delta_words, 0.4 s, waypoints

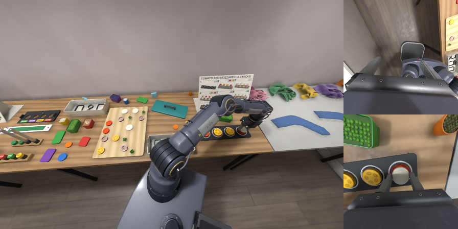R 521 717 430, 0 100 0, 100 0 2, 49. L -434 274 -207, 0 100 0, 34 0 94, 110. Base. Head -70 52. Camera 1523, 0 79 62, 100 0 0

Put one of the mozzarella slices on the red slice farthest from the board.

R down 8 tipaway 0 open 17 L right 0 tipaway 0 B500500500 E501500
